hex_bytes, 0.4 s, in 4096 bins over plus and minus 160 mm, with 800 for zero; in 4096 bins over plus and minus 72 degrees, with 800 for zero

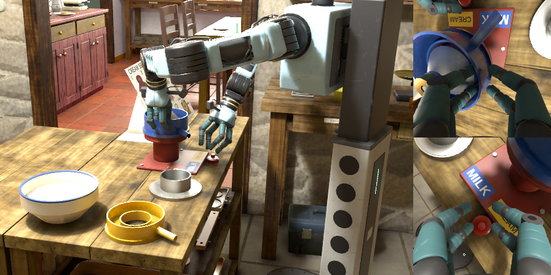R 24 571 1569, -40 84 -36, -67 -1 74, 28, tips 18 -23 131, 19 22 131, -19 22 131, -19 -22 131. L -129 479 1511, 6 95 31, -17 31 -94, 15, tips 19 16 130, 19 -15 131, -19 -15 131, -19 15 131. Base. Camera 631, 1 33 94, 100 -2 0

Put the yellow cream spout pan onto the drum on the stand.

800800800800800800BF08008008008008008008008008008008008007FA7ED7C6800800800D6C8007F080180081180B800810809800800800800800800
